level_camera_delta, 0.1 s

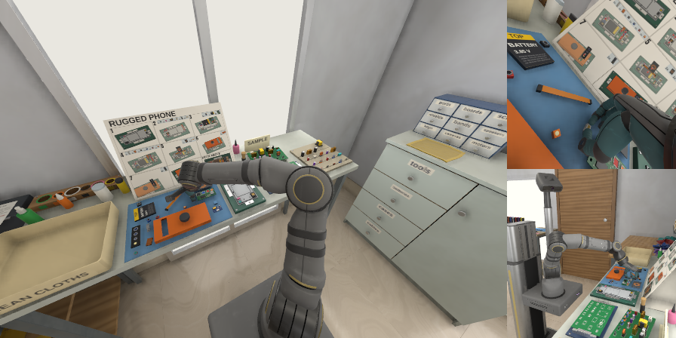R -239 496 439, 0 100 0, -54 0 84, 3, tips 15 27 91, 15 48 92, 6 37 58. Base. Camera 1351, 0 63 78, 100 0 0

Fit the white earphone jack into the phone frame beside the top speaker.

R500497500500500500497t501502499i501498499m500500500 B500500500
